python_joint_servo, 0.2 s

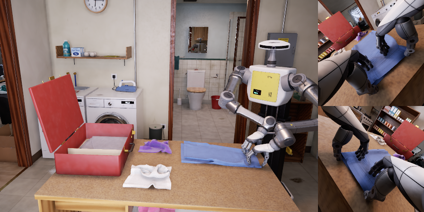R joints 73 -3 -98 85 34 -98 133, 545 193 20, 13 0 -99, 92 -37 12, 55, tips 13 15 134, 24 86 136, 6 87 135, -11 87 131. L joints 38 60 -50 98 93 -44 -33, 625 272 20, 1 -13 -99, -47 87 -11, 56, tips 13 -15 134, 24 -87 135, 7 -87 135, -11 -87 131. Torso joints 744. Base. Camera 1932 928 729, -62 -74 -27, -77 64 1
right.servo_j([1.266, -0.045, -1.704, 1.476, 0.589, -1.705, 2.324])
right.gripper.move(0.055)
right.move_thumb(0.013, 0.015, 0.134)
right.move_index(0.024, 0.086, 0.136)
right.move_middle(0.006, 0.087, 0.135)
right.move_ring(-0.011, 0.087, 0.131)
left.servo_j([0.656, 1.050, -0.872, 1.704, 1.616, -0.770, -0.575])
left.gripper.move(0.056)
left.move_thumb(0.013, -0.015, 0.134)
left.move_index(0.024, -0.087, 0.135)
left.move_middle(0.007, -0.087, 0.135)
left.move_ring(-0.011, -0.087, 0.131)
torso.move(0.744)
base.move(0.000, 0.000, 0.000)

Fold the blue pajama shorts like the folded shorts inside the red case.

right.servo_j([1.264, -0.048, -1.710, 1.468, 0.586, -1.702, 2.325])
right.gripper.move(0.056)
right.move_index(0.025, 0.087, 0.136)
left.servo_j([0.652, 1.047, -0.869, 1.698, 1.625, -0.767, -0.587])
left.move_thumb(0.012, -0.015, 0.134)
left.move_index(0.025, -0.088, 0.136)
left.move_middle(0.007, -0.088, 0.135)
